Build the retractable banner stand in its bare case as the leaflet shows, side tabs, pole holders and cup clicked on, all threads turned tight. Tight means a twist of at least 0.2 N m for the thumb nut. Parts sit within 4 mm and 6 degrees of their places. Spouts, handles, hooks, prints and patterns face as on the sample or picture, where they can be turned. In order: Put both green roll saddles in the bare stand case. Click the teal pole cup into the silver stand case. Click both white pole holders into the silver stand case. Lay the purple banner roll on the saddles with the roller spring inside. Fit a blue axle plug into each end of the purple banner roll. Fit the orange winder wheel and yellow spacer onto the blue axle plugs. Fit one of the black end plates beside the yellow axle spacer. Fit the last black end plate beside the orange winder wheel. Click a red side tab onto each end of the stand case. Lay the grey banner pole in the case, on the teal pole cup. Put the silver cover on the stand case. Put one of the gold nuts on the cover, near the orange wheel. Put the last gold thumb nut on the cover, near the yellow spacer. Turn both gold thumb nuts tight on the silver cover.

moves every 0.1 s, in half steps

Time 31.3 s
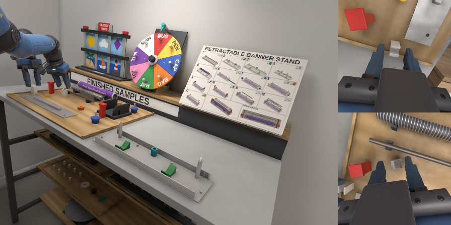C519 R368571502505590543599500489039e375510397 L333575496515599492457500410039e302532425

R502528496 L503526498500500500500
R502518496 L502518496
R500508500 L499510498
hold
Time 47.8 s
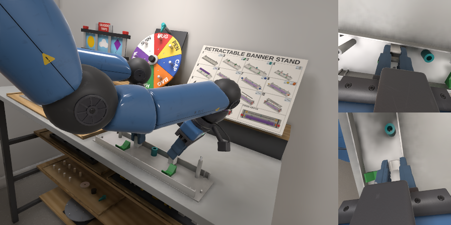C519 R508575375462590523556503583021e465522315 L480578395508599514582501442017e399508365

R500502500
R500506500
R500508500
hold
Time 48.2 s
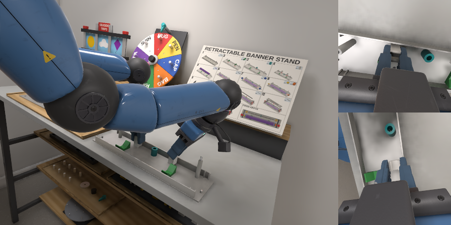C519 R508575375461589523556503583021e466522316 L480578395509599514582501442017e399508365

hold
R500500500
R500492500
R500490500
hold
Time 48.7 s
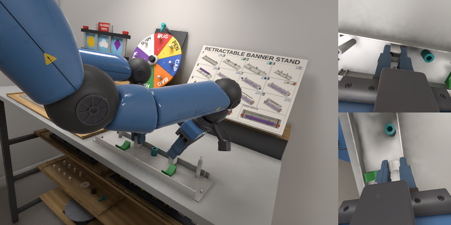C519 R508574375462589523556503583021e466522316 L480578395508599514582501443017e399508365

hold
hold
hold
R500502500
R498506501502502499500
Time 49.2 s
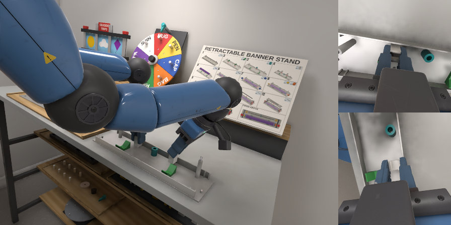C519 R508574375461589523556503583021e466522316 L480578395509599514582501443017e399508365

R498510501
R499512498500500500500
R499518498
hold
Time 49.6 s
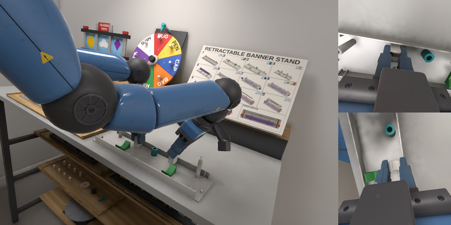C519 R508574376462589524556502582021e466522315 L480578395509599514582501442017e399508365

R499518498
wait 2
R500508500
R500500500
hold
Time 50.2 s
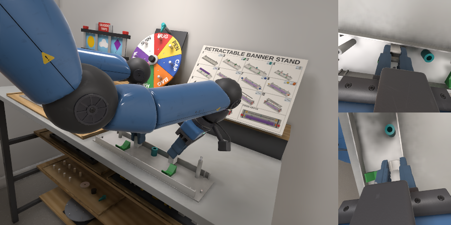C519 R508574376462589524556502582021e466522315 L480578395509599514582501443017e399508365

R499504498
R500510497
R500514497
hold
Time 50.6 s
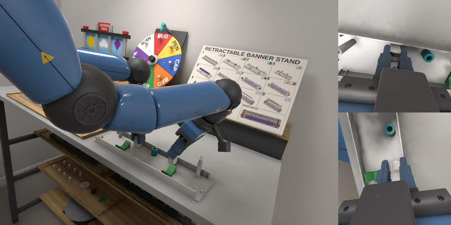C519 R508575375462589524556502583021e466522315 L480578395509599514582501442017e399508365

R500510500
hold
hold
R500516500 L500510500
R498524501 L500518500
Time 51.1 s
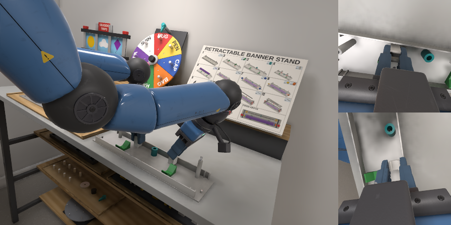C519 R508575375462589524556502583021e466522315 L480578395509599514582501442017e399508365

R498528501 L501526502
R498530501 L501530502
R498526501 L501524502
hold
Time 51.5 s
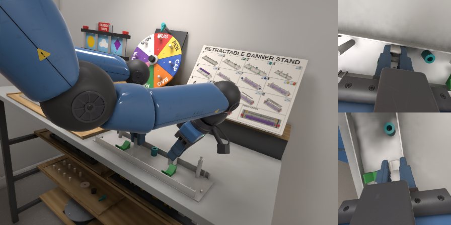C519 R508576375463590524557501582021e466522316 L480579395510598514582500443017e400506365

hold
R500514500498500501510 L501512502498500501513
R500504500500500500509 L501502502
R500500500 L501500502501500502500
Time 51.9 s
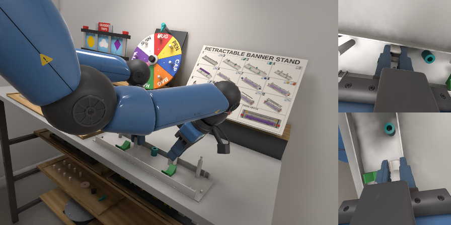C519 R508576375462589524557502582021e465523315 L480579395509599514582501443017e399508365

R500498500 L501496502
R500482500 L500480500
R499464498 L498460501
R497448500 L497442502
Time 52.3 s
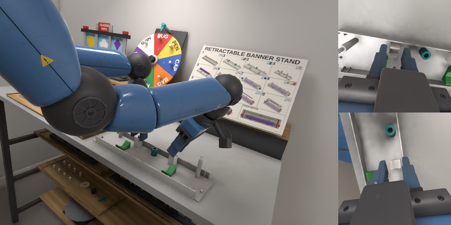C519 R508571375463589524557501582030e465523315 L480573396509598515582501443030e398509364

R491442504499500498512 L492434506500504500526
R473454520498500497500 L475446524500518503500
R454472535495500494500 L457466542501528504500
R445488544494500492500 L447486553501534504500
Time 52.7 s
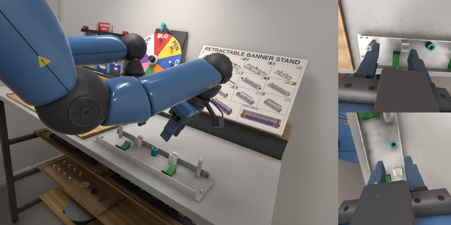C519 R501562381466592522557501582042e462523317 L474563402510599514572503431056e394512366

R442498546496500491500 L445498554502536506500
R441502545496500491500 L447500555502534506500
R444502542494500492500 L449498551501534504500
R446500541494500492500 L447500550502536506500
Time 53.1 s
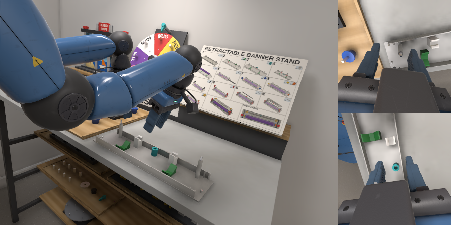C519 R489562391473595518557501582042e455525321 L462562414510599512550506414056e387517371

R444500542496498491500 L449500551502536506500
R444502542496498491500 L449500551502534506500
R445502544494500492500 L447498553504534505500
R444500545494500492500 L447500553501534504500
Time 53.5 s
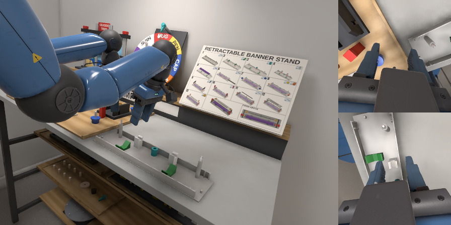C519 R477563401479597513556501583042e449525326 L450562426509599511525509404056e381519375

R442500543496500491500 L447500553501534504500
R444500542496500491500 L448498554502536506500
R446500541496500491500 L449498551502536506500
R444500542496500491500 L449498551502534506500
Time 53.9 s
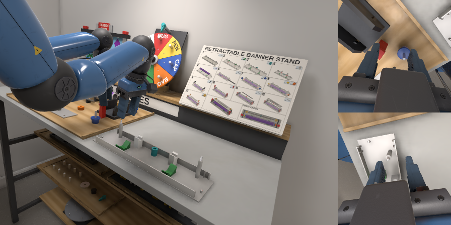C519 R464563411486599509556500583042e443523332 L439562438508599510498510401056e376520381

R444500542494500492500 L447500553502534506500
R444500542494500492500 L447500553502536503500
R445500544496500491500 L447500553502536503500
R444500542496500491500 L446498551502534506500
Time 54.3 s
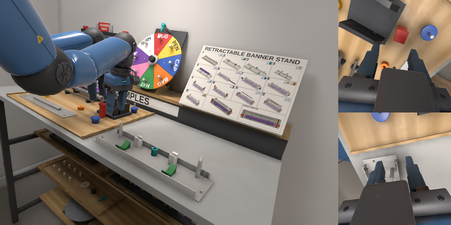C519 R452563420493600505556500583042e438519340 L427562450507599509471511405056e371520386

R444500542495500494500 L449498551502534506500
R447500540495500494500 L452498549502534506500
R454498535497498492500 L455498544501530504500
R465498526498498494500 L465500534502522503500
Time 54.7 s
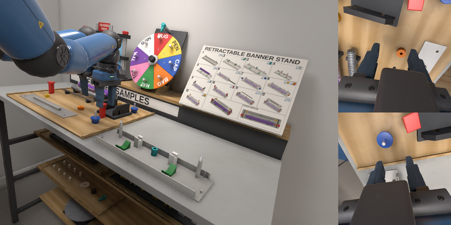C519 R442563428498600501556500583042e432512349 L418562459506600508451510414056e368518391

R476498518498500497500 L478498521502514503500
R489500508 L489498508501508502500
hold
hold
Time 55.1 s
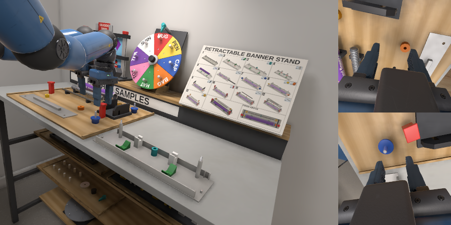C519 R439563431499600500556500583042e430509351 L415562462505599509444510418056e367518393

hold
L500500500
hold
R498498501
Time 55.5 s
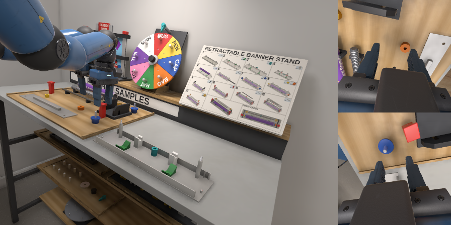C519 R439563431499600500556500583042e430509351 L415562462505599509444510418056e367518393

hold
hold
R499500498
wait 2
B501501500
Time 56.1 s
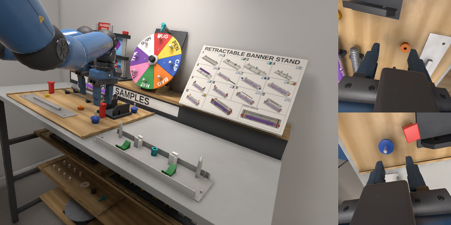C519 R439563431499600500556500583042e430509351 L415562462505599509444510418056e367518393

B504506500
B509513500
B515519500
R496504508499500498500 B519525500
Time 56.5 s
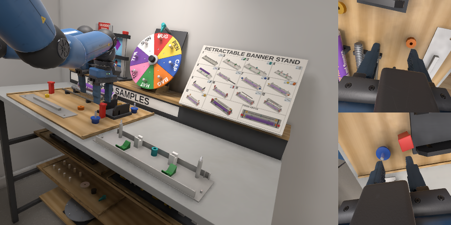C519 R436563437499600501556500583042e428509357 L413561469505599509444511418056e365518399

B522530500
B525534500
B528537500
B529539500
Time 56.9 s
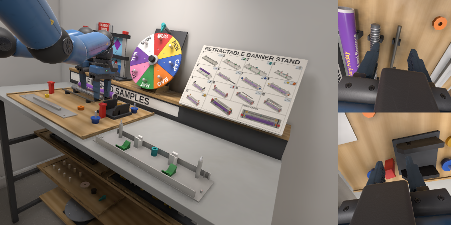C519 R430563457500600500556500583042e422509375 L406562488505599509444510418056e359518416

B529539500
B529539501
B529538501
B528536500
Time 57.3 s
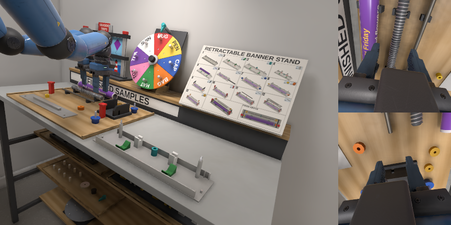C519 R422563478500600500556500583042e415509396 L399562509505599509445510417056e351518437

B525533500
R502498496 B521529500
B517524500
B513518500
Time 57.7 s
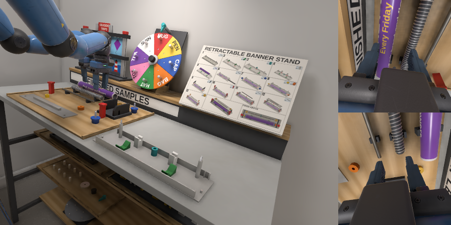C519 R417563492500600500556500583042e409509411 L393562524505599508445510417056e346518452

B509512500
B505506500
hold
hold
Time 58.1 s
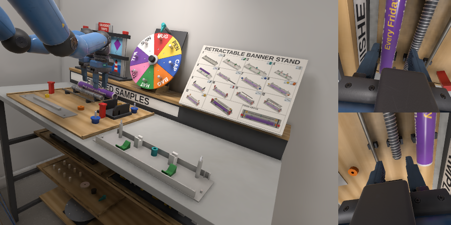C519 R416563495500600500556500583042e408509415 L393562526505599509445510417056e344518456

hold
hold
hold
hold
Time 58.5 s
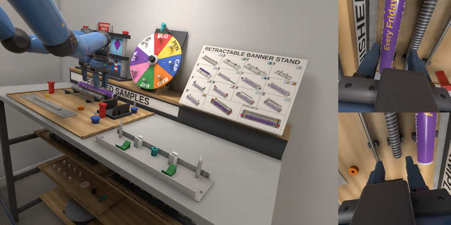C519 R416563494500600500556500583042e408509415 L393562526505599509445510417056e345518456

hold
hold
hold
R501512502 L506504505
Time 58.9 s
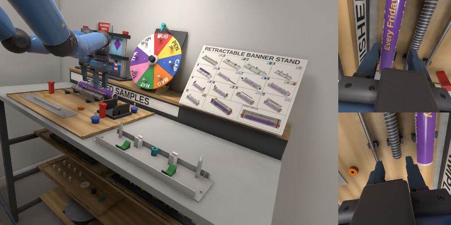C519 R416563495500600500556500583042e408509415 L393562526505599509445510417056e344518456

R504528505 L512514516
R503542508500498500500 L512530519
R502548506 L509546516
R501540504 L506548508
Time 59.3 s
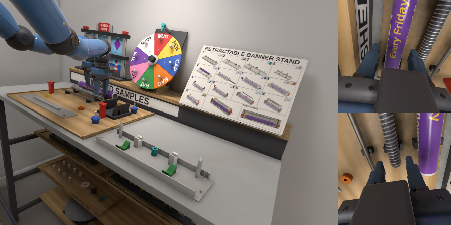C519 R417573496500600500555500583042e408508416 L395570530505600508444510417056e346515459

R501530502502500499493 L501540502500498497493
R499522498 L499528498
R498516497 L498518497500500500500
L500508497
